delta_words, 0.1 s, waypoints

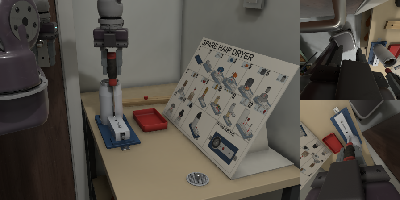R -113 234 872, -2 100 1, -100 -2 -2, 30. L -345 228 962, 0 100 0, 100 0 8, 43. Base. Camera 429, 0 35 94, 100 0 0

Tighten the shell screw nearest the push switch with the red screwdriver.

R left 2 up 4 ccw 44 tipright 1 close 30 L right 0 tipaway 0 B500500500
